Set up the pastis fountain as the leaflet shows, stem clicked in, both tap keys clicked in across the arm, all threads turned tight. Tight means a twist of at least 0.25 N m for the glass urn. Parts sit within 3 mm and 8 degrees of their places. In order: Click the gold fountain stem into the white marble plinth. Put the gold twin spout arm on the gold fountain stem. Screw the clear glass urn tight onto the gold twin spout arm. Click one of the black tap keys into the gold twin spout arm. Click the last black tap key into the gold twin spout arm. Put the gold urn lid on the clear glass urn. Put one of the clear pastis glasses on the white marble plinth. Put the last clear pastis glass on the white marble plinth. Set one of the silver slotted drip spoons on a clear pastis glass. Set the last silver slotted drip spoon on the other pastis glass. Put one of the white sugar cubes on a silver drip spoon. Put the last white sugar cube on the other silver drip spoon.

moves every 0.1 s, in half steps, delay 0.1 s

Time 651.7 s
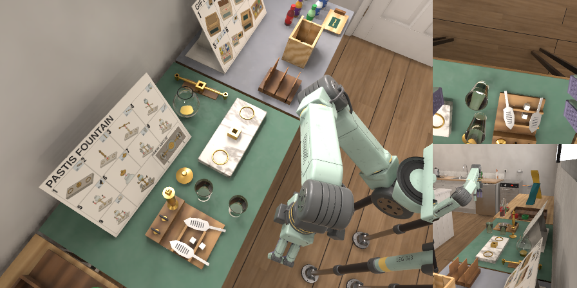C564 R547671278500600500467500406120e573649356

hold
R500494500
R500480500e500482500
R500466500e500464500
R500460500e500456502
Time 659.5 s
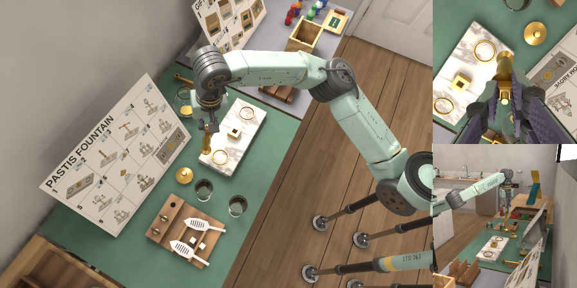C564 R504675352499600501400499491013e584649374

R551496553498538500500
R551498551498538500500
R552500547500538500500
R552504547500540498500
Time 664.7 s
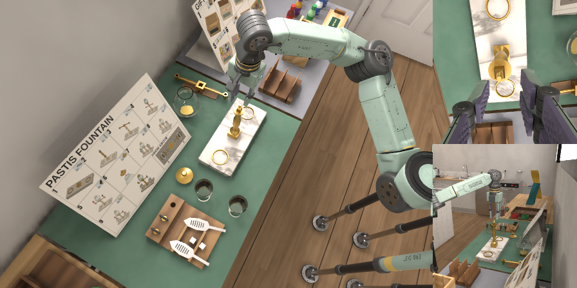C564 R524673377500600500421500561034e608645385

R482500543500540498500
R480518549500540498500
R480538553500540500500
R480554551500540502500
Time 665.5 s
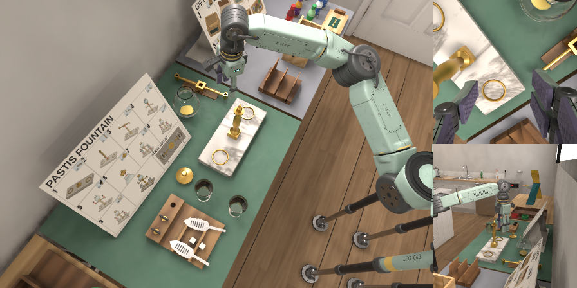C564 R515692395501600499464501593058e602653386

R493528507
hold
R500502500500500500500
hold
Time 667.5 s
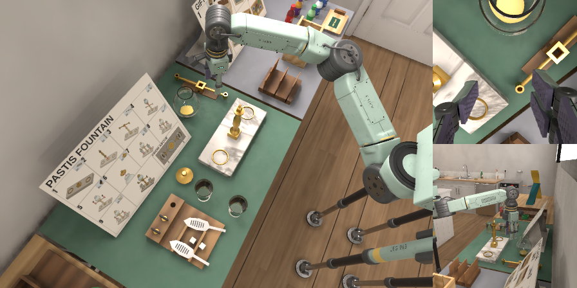C564 R506696404500600500471500596058e593655394

R481528533500528500500
R480536541500536500500
R478536543500540500500
R477536545502542500500
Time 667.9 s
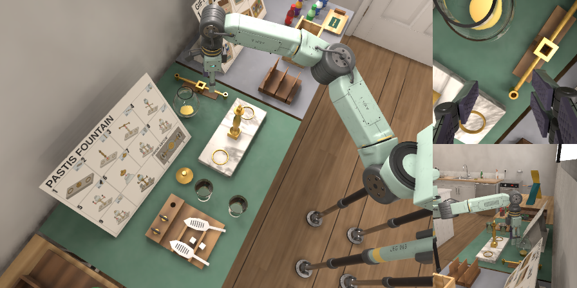C564 R502703412501600499495501600058e588659392

R477536545502540500500
R477538545502540500500
R477536545502540502500
R478536541502538502500
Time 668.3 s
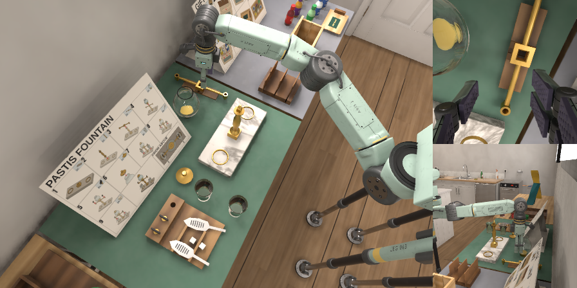C564 R497711421500600499524500597058e580663389

R483530533502532500500
R487522524502524500500
R493510515
R497502506
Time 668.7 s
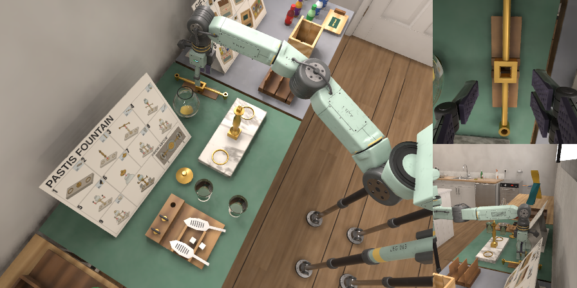C564 R495715426500600500540500591058e574667385

hold
R500500500500500500500
R500500500
hold
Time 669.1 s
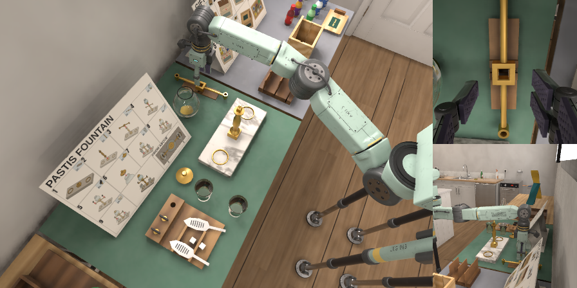C564 R495715427500600500540500591058e574667385

hold
hold
R500520500
R500542500
R500556498
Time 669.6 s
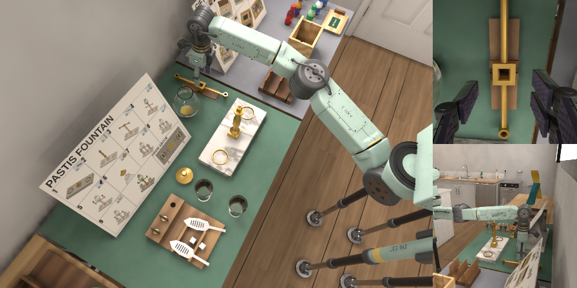C564 R495718426500600500540500592058e575668386

R500554500
R500542500
R500530500
R500514500
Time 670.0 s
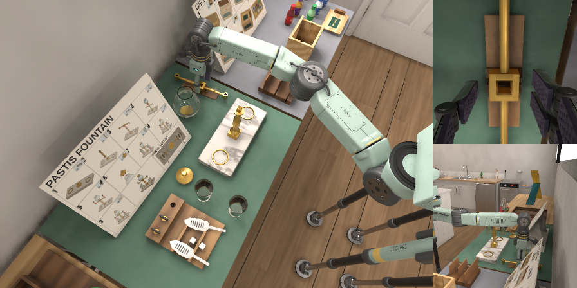C564 R494728426500600500540500592058e576673388

R500504500
hold
R500500500500500500460
R500500500500500500460
R500500500500500500460
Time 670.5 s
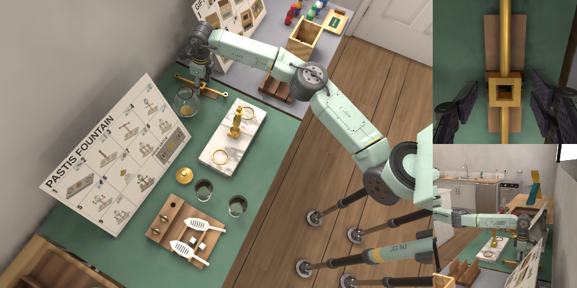C564 R494729426500600500540500592055e576673388

R500500500500500500460
R500500500500500500460
R500500500500500500464
hold
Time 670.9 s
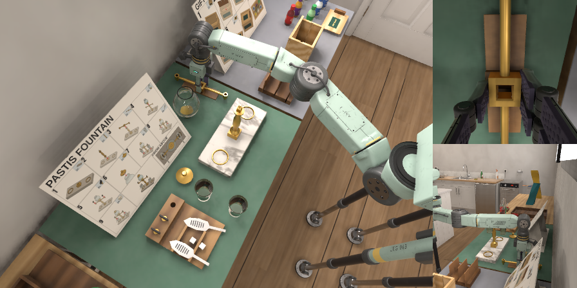C564 R494729426500600500540500592032e576673388

hold
hold
hold
R500492500
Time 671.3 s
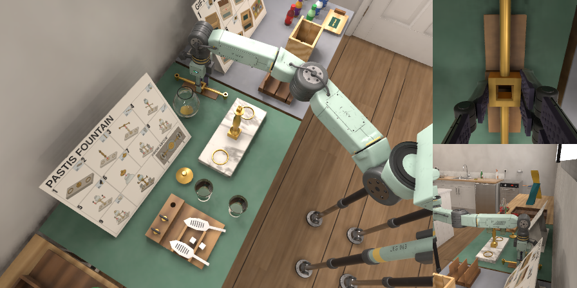C564 R494729426500600500540500592031e576673388

R500476500
R500460500
R500454500
R500464500
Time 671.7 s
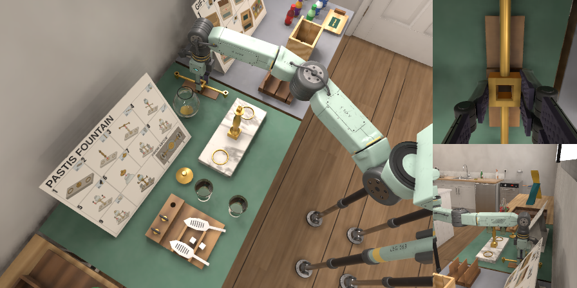C564 R495724426500600500540500592031e576670387

R500482500
hold
hold
hold
R506482491500492500500
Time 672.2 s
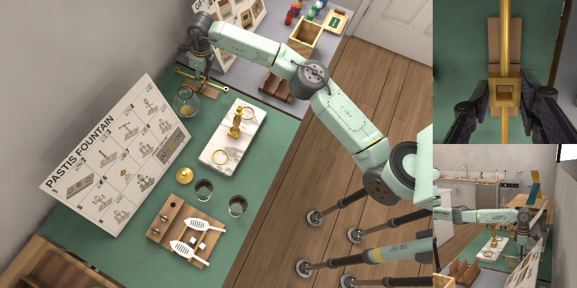C564 R494720426500600500540500592031e575669387

R512462480500482500500
R520438471500474502500
R525428464500468502500
R528422461500464500500
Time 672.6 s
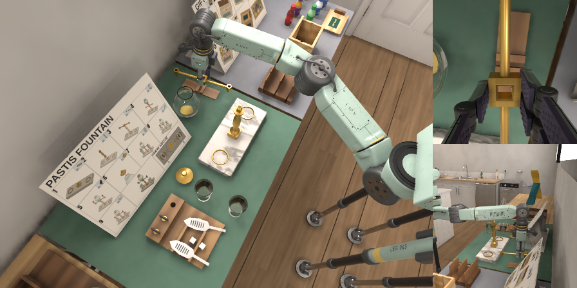C564 R497712422499600500527500596031e583663390

R526422458500462500500
R527426456498462500500
R529430457498462500500
R529434455500462500500
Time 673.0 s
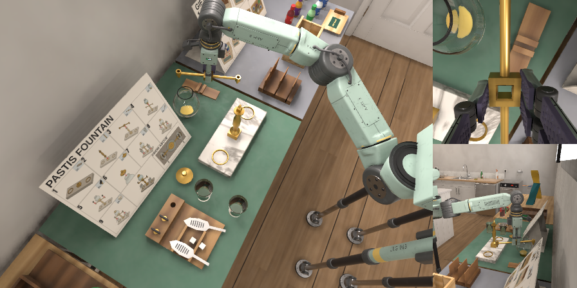C564 R503696413499600500500500600031e590654392

R527438454500464500500
R529442453498464500500
R529448453498464500500
R529456453500462500500
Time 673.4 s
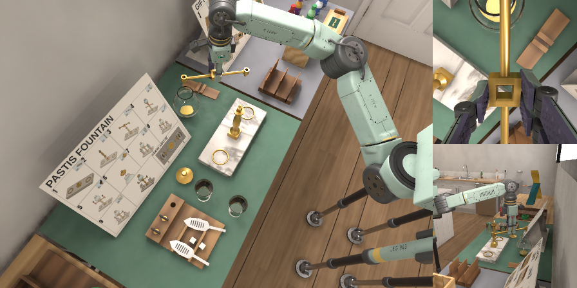C564 R509684403498600500474499597031e597648392

R529460453500462498500
R528466450500462498500
R530472449500464498500
R530478449498464500500
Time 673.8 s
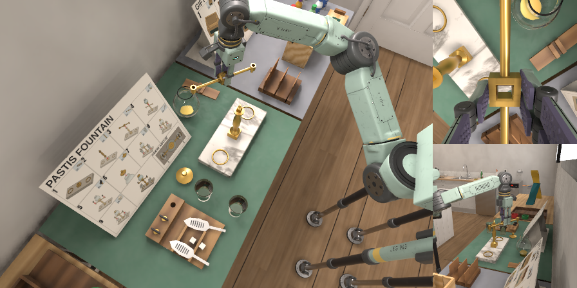C564 R515676393498600501449498586031e602645393

R530482449498462500500
R528490448498462498500
R528498450500464498500
R527504452500464498500
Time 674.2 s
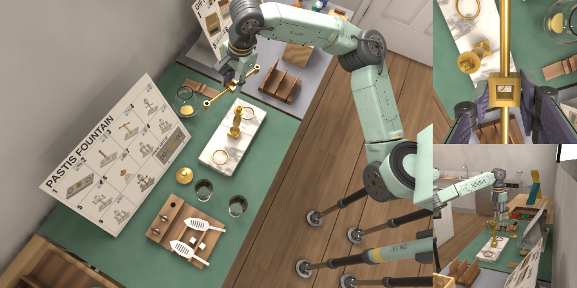C564 R521673382499600500427499569031e606645394

R525506456500466498500
R519508463498472498500
R513508474498480498500
R507506487
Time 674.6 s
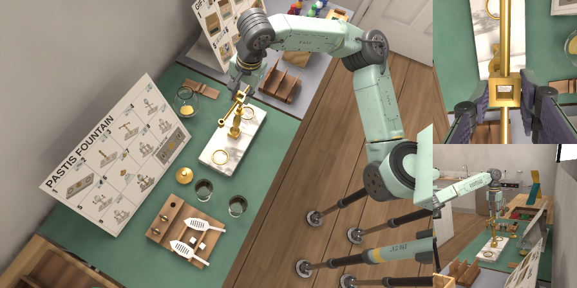C564 R526675374499600500414499551031e608646395

R501500496500496500500
hold
R500498500500500500500
R500500500
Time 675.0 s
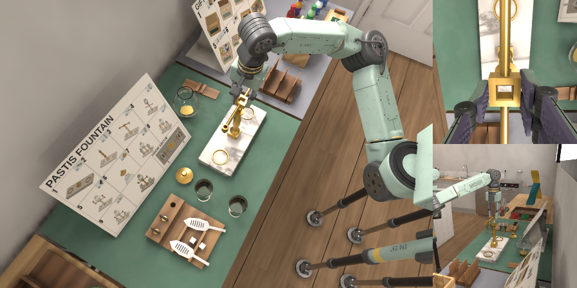C564 R526675373500600500412500548031e608647395

R498508502
R495516503
R498522502
R500526500
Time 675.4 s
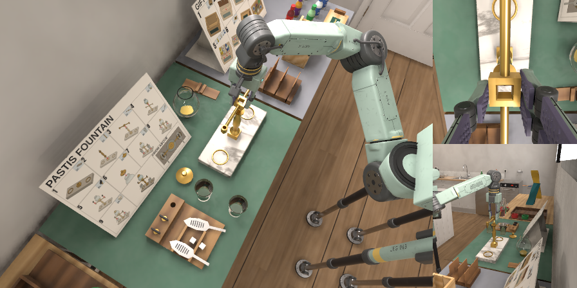C564 R526678373500600500412500548031e608648396

R500528500
R500526500498500500500
R500522500
R500518500
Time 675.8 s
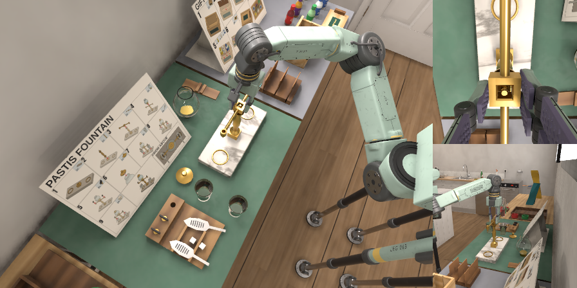C564 R526684373500600500412500548031e608651397

R500516500
R500512500
R500508500
hold
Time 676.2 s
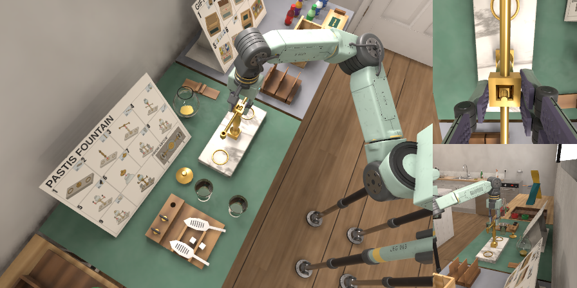C564 R526686373500600500412500548031e608652398

hold
R500502500500500500520
hold
hold
hold
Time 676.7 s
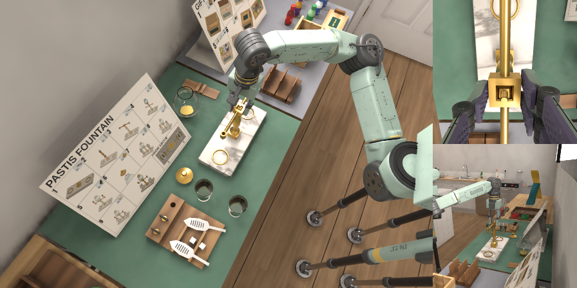C564 R526687373500600500412500548041e608652398

hold
hold
R500488500
R500466500
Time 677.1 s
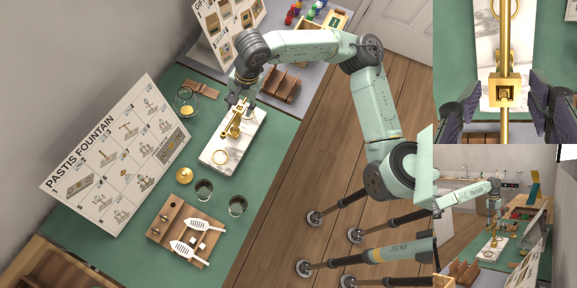C564 R526686373500600500412500548051e608652398

R487442506500498498500
R466430520500496498500
R439444533498490498540
R420478546498480498540
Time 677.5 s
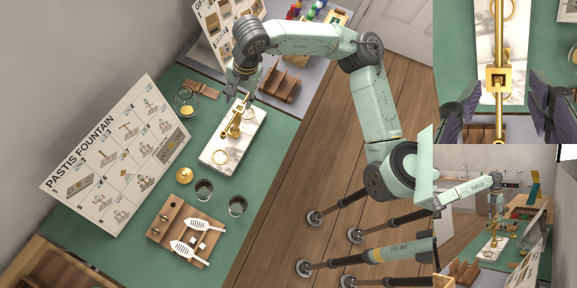C564 R521674376501600499411501546051e600646393

R411514552500472500540
R407540551502470500540
R414556547502472502540
R418568543502474502540
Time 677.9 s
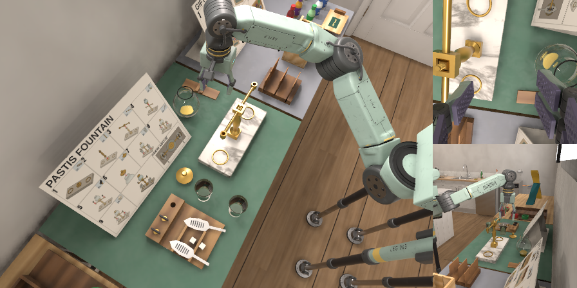C564 R503678386502600498404503529076e584651386

R423574542504478503540
R425578541504480503500
R436570535503482505500
R452556527503486505500
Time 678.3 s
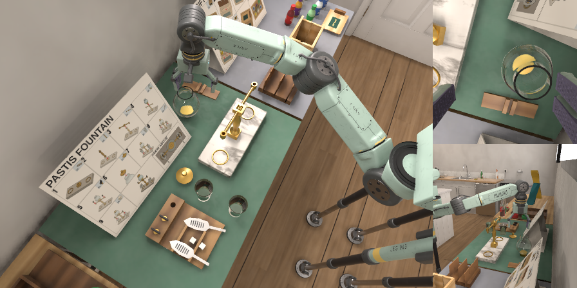C564 R487693395502600498401502513111e570658379

R470536517504492503500
R486518508
R495506503
hold
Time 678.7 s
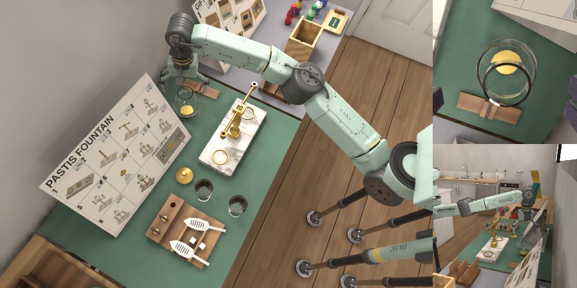C564 R482699397501600500400501508120e567661377

hold
R498524500
R498550500
R500568502500498500500
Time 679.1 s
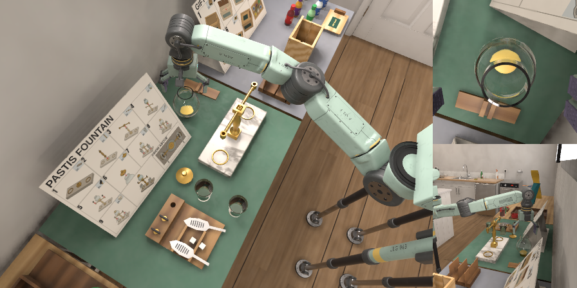C564 R482702398500600500400500508120e567663378

R500572502
R500570502
R500566502
R500548502
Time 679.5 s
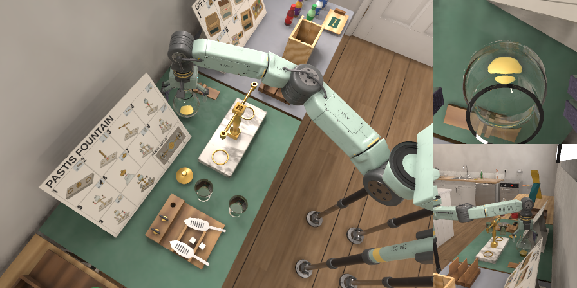C564 R482717398500600500400500507120e570670382

R500534498500500502500
R500516500
R500506500
hold
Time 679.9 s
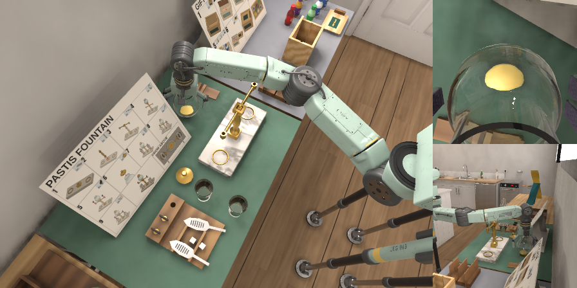C564 R482723398500600500400500507120e571672384

R500500500500500500460
R500500500500500500460
R500500500500500500460
R500500500500500500460
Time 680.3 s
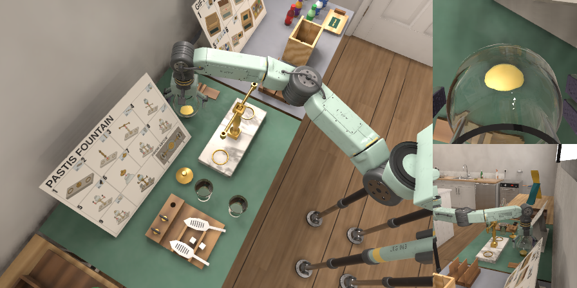C564 R482723398500600500400500508110e571672384

R500500500500500500460
R500500500500500500460
R500500500500500500490
R500500500500500500490
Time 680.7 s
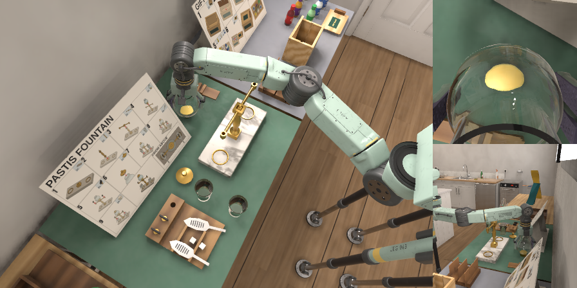C564 R482723398500600500400500508097e571672384

R500498500500500500490
R500488500
R500476500
R500466500
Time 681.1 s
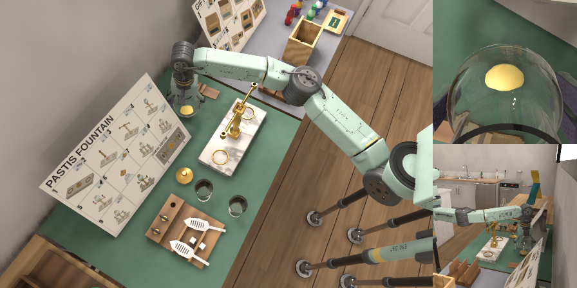C564 R482722398500600500400500508097e570671383

R500462500
R500462500
R500464498
R500478498
